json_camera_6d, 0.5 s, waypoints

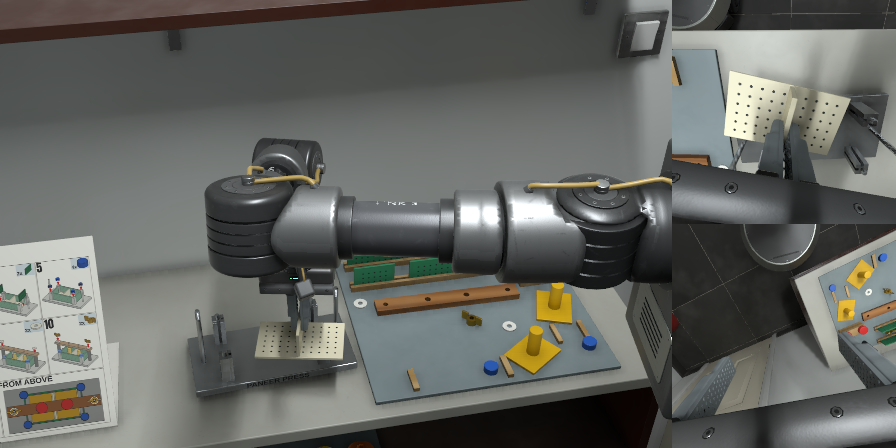R 609 -145 1236, 1 81 59, -100 0 2, 110. L -57 152 1380, 2 81 58, -100 -1 5, 4. Base. Camera 1066, -1 -81 -59
{"right": {"position": [0.609, -0.145, 1.236], "rotation": [-0.014, 0.588, -0.809, -1.000, -0.002, 0.016], "gripper": 0.110}, "left": {"position": [-0.057, 0.152, 1.380], "rotation": [-0.048, 0.584, -0.810, -0.999, -0.015, 0.048], "gripper": 0.004}, "base": [0.000, 0.000, 0.000]}

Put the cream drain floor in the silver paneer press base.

{"right": {"position": [0.609, -0.145, 1.237], "rotation": [-0.014, 0.588, -0.809, -1.000, -0.002, 0.016], "gripper": 0.110}, "left": {"position": [-0.110, 0.126, 1.427], "rotation": [0.240, 0.573, -0.783, -0.971, 0.146, -0.191], "gripper": 0.000}, "base": [0.000, 0.000, 0.000]}
